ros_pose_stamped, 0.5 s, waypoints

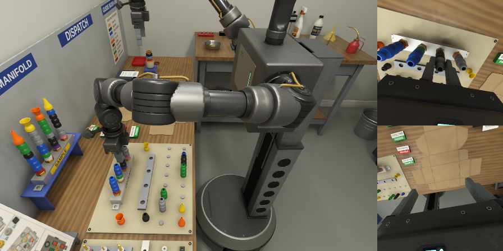R 556 -288 395, 0 0 -100, 0 -100 0, 110. L 606 191 109, 0 0 -100, -5 -100 0, 24. Base. Camera 379 735 726, -4 -76 -65, -100 4 2
right_pose: {position: {x: 0.5559, y: -0.2876, z: 0.3954}, orientation: {x: 1.000, y: 0.000, z: 0.000, w: 0.000}}
right_gripper: {position: 0.1100}
left_pose: {position: {x: 0.6063, y: 0.1909, z: 0.1093}, orientation: {x: -1.000, y: 0.025, z: 0.001, w: 0.000}}
left_gripper: {position: 0.0236}
base: {forward: 0.0000, left: 0.0000, turn_left: 0.000}

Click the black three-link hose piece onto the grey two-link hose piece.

right_pose: {position: {x: 0.5562, y: -0.2880, z: 0.3949}, orientation: {x: 1.000, y: 0.000, z: 0.000, w: 0.000}}
left_pose: {position: {x: 0.6070, y: 0.1909, z: 0.1209}, orientation: {x: -1.000, y: 0.025, z: 0.001, w: -0.001}}
left_gripper: {position: 0.0356}
